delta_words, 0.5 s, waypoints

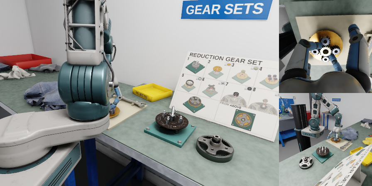R -136 330 685, 0 100 0, 99 0 14, 37, tips 0 -27 157, 97 0 156, 0 29 157, -97 0 156. Base. Camera 371, 1 36 93, 100 -4 0

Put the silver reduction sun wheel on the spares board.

R right 0 open 8t500496500i500500500m500504500r500500500 B500500500
